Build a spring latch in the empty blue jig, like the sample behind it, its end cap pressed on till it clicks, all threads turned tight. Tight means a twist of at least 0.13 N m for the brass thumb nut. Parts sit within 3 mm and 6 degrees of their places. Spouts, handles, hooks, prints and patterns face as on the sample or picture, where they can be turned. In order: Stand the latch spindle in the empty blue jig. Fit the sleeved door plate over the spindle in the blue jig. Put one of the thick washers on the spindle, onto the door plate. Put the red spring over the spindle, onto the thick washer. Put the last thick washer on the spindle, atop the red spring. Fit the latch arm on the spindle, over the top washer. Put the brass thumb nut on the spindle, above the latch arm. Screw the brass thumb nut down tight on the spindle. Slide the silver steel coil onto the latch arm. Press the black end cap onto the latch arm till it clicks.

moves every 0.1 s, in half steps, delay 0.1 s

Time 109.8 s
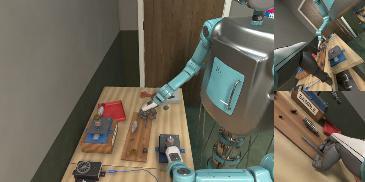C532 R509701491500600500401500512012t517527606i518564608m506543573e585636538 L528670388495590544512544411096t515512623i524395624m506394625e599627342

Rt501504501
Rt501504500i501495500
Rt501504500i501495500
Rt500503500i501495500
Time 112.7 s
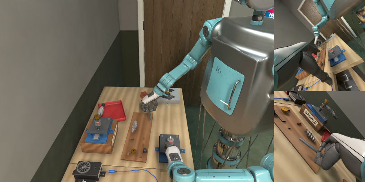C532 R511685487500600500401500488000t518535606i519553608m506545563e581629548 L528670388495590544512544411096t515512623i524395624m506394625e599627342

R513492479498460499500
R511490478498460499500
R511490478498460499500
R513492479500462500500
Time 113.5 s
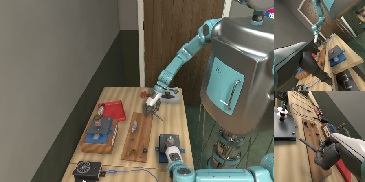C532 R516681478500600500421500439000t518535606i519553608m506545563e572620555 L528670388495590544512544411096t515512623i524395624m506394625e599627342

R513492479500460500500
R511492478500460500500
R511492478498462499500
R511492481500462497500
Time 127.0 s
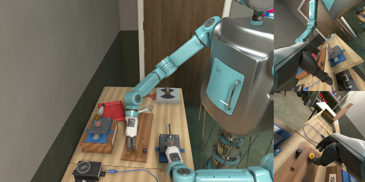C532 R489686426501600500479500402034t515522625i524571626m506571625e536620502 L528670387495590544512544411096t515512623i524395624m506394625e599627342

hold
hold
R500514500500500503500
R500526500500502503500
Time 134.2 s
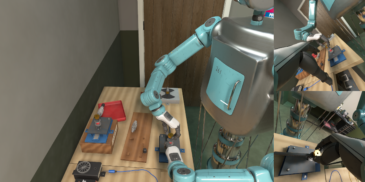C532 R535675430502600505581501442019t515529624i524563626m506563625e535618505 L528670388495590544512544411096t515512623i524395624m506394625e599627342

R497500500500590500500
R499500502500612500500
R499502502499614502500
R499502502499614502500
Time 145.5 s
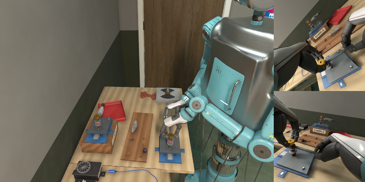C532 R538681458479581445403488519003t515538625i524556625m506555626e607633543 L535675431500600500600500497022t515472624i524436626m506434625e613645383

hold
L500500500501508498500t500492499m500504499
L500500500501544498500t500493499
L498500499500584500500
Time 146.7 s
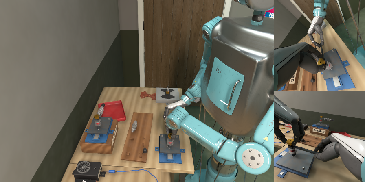C532 R538681458479581445403488519003t515538625i524556625m506555626e607633543 L535676430500600500497500400019t516471624i524437625m507436625e580626358

L499500502500612500500
L499500502500610500500
L499500502500610500500
L500500503500604500500e442450585
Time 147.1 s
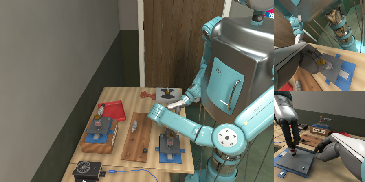C532 R538681458479581445403488519003t515538625i524556625m506555626e607633543 L534676431500600500427500431019t516471624i524437625m507436625e565617374

L502500501498566499500
L500498500498526499500
Lt499491498i499505499m499504498
Lt499493498i499504499
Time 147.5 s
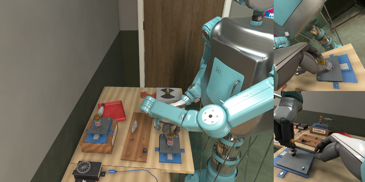C532 R538681458479581445403488519003t515538625i524556625m506555626e607633543 L534676431501600500406501465019t516471624i524437625m507436625e561612381

hold
L499500502t500496499i500502499m500502499
L500500500500498503500t500499500i501500500m501500500e495492493
L500500500500474503500t501500500i500499500m501499500e504500471
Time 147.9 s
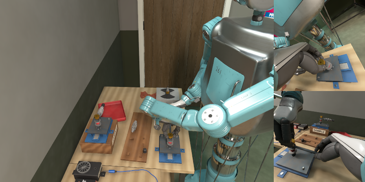C532 R538681458479581445403488519003t515538625i524556625m506555626e607633543 L534676431500600500407500464021t516472624i524437625m506436625e560612380

L501500498500434500500t500501500i500498500m500498500
L501500498501406498500t500502500i499497500m500498500
L500500497501394498500t500503500i500497500m500497500
L501500498500390500500t500503500i500497500m500497500
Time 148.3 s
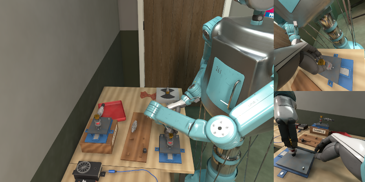C532 R538681458479581445403488519003t515538625i524556625m506555626e607632543 L534676431500600500441500419026t516474624i524434625m507433625e568617366

L501500498500390500500t500501500e565530422
L501500498501390498500i500497500m500498500
L503500500501390498500t500501500
L503500503501390498500
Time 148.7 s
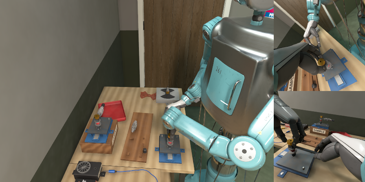C532 R538681458480581445403488519003t515538625i524556625m506555626e607633543 L534676430500600499507499400029t516475624i524431625m507431625e578622354

L503500503500390500500e577554509
L500500503500390500500
L499500502500390500500
L499500502500388500500
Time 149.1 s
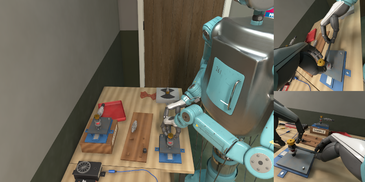C532 R538681458479581445403488519003t515538625i524556625m506555626e607633543 L535676431501600500581500441031t515476624i524430625m507430625e597635358

L500500500497388500500e550550599
L502500501497412500500e526530580
L500500500497454500500
L500502500
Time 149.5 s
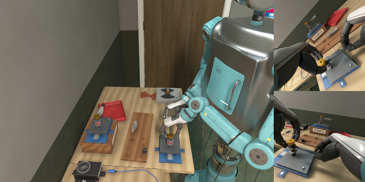C532 R538681458479581445403488519003t515538625i524556625m506555626e607633543 L535675431500600501600500497031t515476624i524430625m507430625e604642373

L500502500500498500500
hold
hold
Lt500498500i500503500m500503500
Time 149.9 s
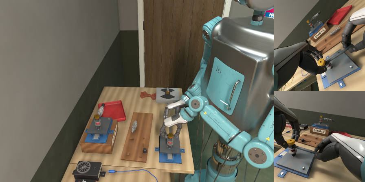C532 R538681458479581445403488519003t515538625i524556625m506555626e607633543 L535676431500600501600500498031t515476624i524430625m507430625e604642373

Lt500496500i500505500m500505500
Li500505500
Lt500496500i500505500m500505500
Lt499497500i500505500m500505500
Lt499501500i500501500m500501500
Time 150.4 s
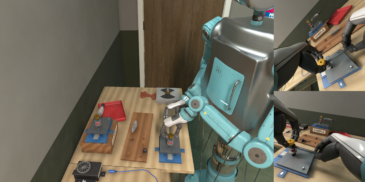C532 R538681458479581445403488519003t515538625i524556625m506555626e607633543 L535676431500600501600500498022t516473624i524435626m507435626e604642373

Lt500496499i499502499m500502499
Lt501491498i499504499m499503498
L501500498500508500500t501488497i499505498m499505498
Rt501511497i498495499m500494498 L500500500500544500500
L500500500500584500500t501489497i499507498m500506498
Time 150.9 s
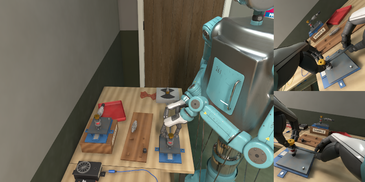C532 R538681458479581445403488519003t515538625i524556625m506555626e607633543 L535676431500600500600500492020t516471624i524436625m506436625e603641369

Rt501511496 L501500498500606500500
L500500497500610500500
L498500499501610498500
L498500499501610498500
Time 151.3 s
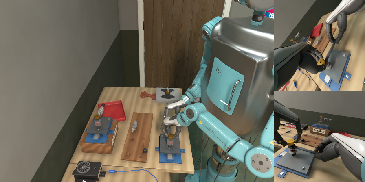C532 R538681458479581445403488519003t515538624i523557625m506555627e607633543 L535676431500600499569499427019t516470624i524436625m506436625e591630353

L498500499501610498500
L498500499501610498500
L498500499501612498500
L498500499503612500500
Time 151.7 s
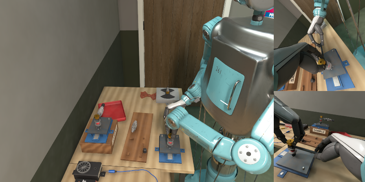C532 R538681458479581445403488519003t515538624i523557625m506555627e607633543 L535676430500600499507499400019t516470624i524437625m506436625e578620352

L497500500502610501500
L499500502500610500500
L499500502500610500500
L499500502500604500500t500490498
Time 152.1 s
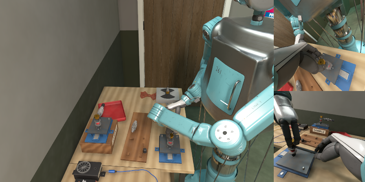C532 R538681458479581445403488519003t515538624i523557625m506555627e607633543 L534676431500600500427500432019t516470624i524437625m506436625e562612372

L499498502500566500500
L500498500499526502500
hold
L500500500
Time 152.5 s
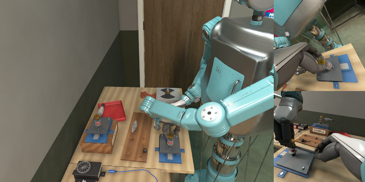C532 R538681458479581445403488519003t515538624i523557626m506555627e607633543 L534676431500600500406501465019t516471624i524437625m506436625e559610380

L499500502500500500500
hold
L500500500
Lt500492498i499505499m500504499
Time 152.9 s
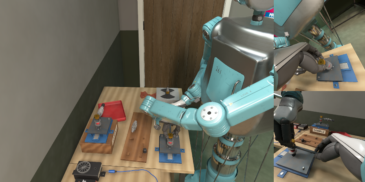C532 R538681458479581445403488519003t515538624i523557626m506555627e607633543 L534676431500600500406500465019t516471624i524437625m506437625e559610380

L500500500500498500500t500497500i500502500m500501500
L500500500500490500500t500501500i500499500m500499500
L500500500500456500500t500501500i500499500m500499500
L501502498500418500500t500502500i500498500m500498500
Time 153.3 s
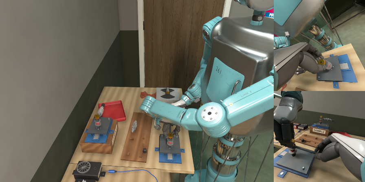C532 R538681458479581445403488519003t515538624i523557626m506555627e607633543 L534676431500600500409500459022t515472625i525436626m506435626e560611377

L501502498500396500500t500502500i500497500m500498500e546528405
L501500498500392500500t500504500i500495500m500496500
L501500498500390500500i500497500
L501500498501390498500t500502500i500497500
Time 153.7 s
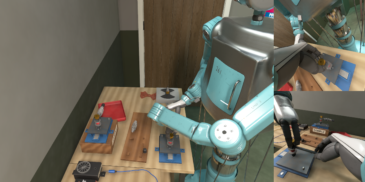C532 R538681458479581445403488519003t515538624i523557625m506555627e607632543 L534676430500600499459499409028t515475625i525432626m506432626e571617358

L503500500501390498500i499499500
L502500501500390500500
L503500503500390500500
L502500501502390501500e575564517
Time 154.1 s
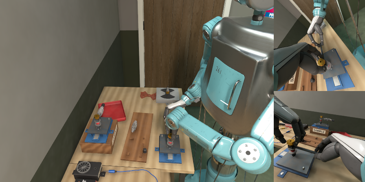C532 R538681458479581445403488519003t515538624i523557625m506555627e607632543 L535676430500600499535499406031t515476625i524430626m506431626e584624350

L500500500502390501500m500499500
Rt501510497i500494498m500493497 L500500500500388500500
L499500502498388499500
L499500502498396499500
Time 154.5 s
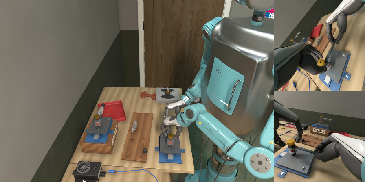C532 R538681458479581445403488519003t515538624i524556625m507555626e607633543 L535676431501600501591500459032t515477625i524430626m506430626e599638362

L500502500497432500500
L503502500497472500500
hold
hold
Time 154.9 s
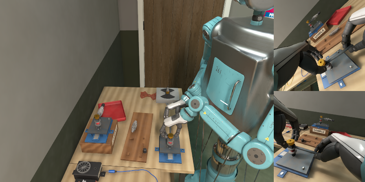C532 R538681458479581445403488519003t515537625i524556625m507554626e607633543 L535675431500600501600500498032t515476625i524430626m506430626e602641371

hold
Lt500494500i500506500m500506500
hold
Lt500494500i500506500m500506500
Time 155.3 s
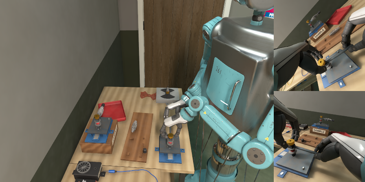C532 R538681458479581445403488519003t515537625i524556625m507554626e607633543 L535676431500600500600500497027t515474625i524433626m506432626e602641371

Lt500495500i500502500m500506500
Lt500497499i500503499m500502499
Lt500493498i500505498m500503498
Lt501489496i499507498m500505497
Lt501488496
L500500500500524500500t501488497i499507498m500506498
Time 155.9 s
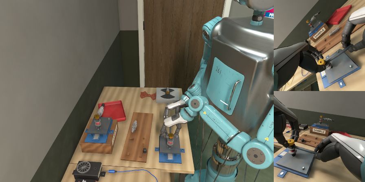C532 R538681458479581445403488519003t515537625i524556625m507554626e607633543 L535676431500600500600500497020t515471624i524436625m506436625e602641371

L500500500500566500500e474472432
Rt502511496i499496498m499494496 L498500499500596500500
L500500497501608498500
L500500500501610498500
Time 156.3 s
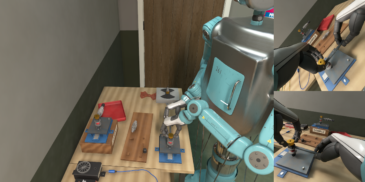C532 R538681458479581445403488519003t516537625i524556625m507554626e607633543 L535676431500600499587499451019t515471624i524436625m506436625e594633356

L500500500503610500500
L498500499503610500500
L498500499501610498500
L498500499500610500500
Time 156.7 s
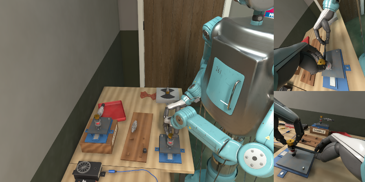C532 R538681458479581445403488519003t516538624i524556625m507555626e607633543 L535676430500600500526500403019t515471624i524436625m506436625e579619350

L497500500500610500500
L499500502501610498500
L499500502501612498500
L500500503500612500500
